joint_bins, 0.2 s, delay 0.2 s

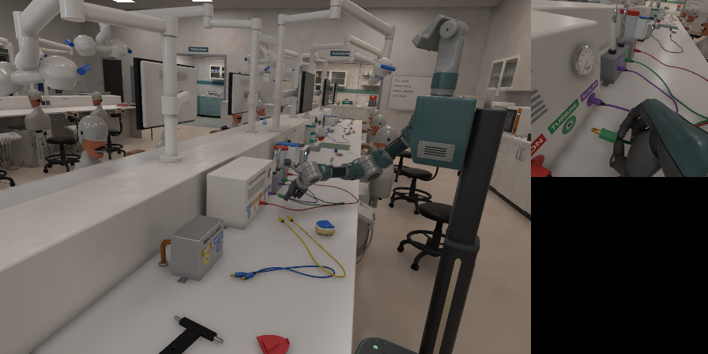R joints 41 4 -68 81 -7 -102 139, 580 48 913, 47 16 -87, 33 -95 0, 0, tips 17 36 106, 19 53 108, 7 45 63, -10 42 56, -22 42 51. Torso joints 817. Base. Camera -25 1240 1385, 49 -83 -27, -85 -53 6

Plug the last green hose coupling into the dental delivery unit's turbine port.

129 125 128 120 128 133 129 0 128 128 128 128 128 128 128 128 128 128 128 128 128 128 128 128 128 128 128
